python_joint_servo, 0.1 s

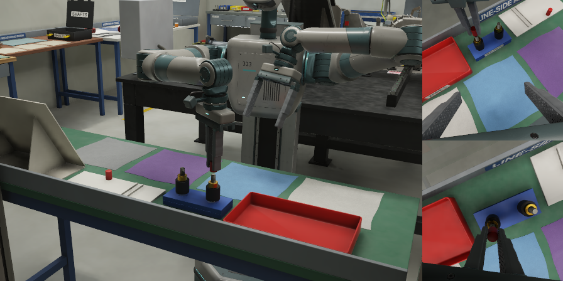R joints 96 9 -87 68 -86 96 -80, 696 0 142, 0 0 -100, -64 -77 0, 20. L joints 115 39 -90 137 -91 76 -111, 482 87 226, 38 -24 -89, -53 -85 0, 128. Torso joints 623. Base. Camera 1837 370 645, -89 -30 -34, -32 95 1
right.servo_j([1.683, 0.154, -1.525, 1.193, -1.493, 1.672, -1.399])
right.gripper.move(0.020)
left.servo_j([1.998, 0.689, -1.572, 2.396, -1.589, 1.326, -1.936])
left.gripper.move(0.128)
torso.move(0.623)
base.move(0.000, 0.000, 0.000)

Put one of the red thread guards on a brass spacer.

right.servo_j([1.682, 0.155, -1.525, 1.194, -1.494, 1.671, -1.399])
right.gripper.move(0.000)
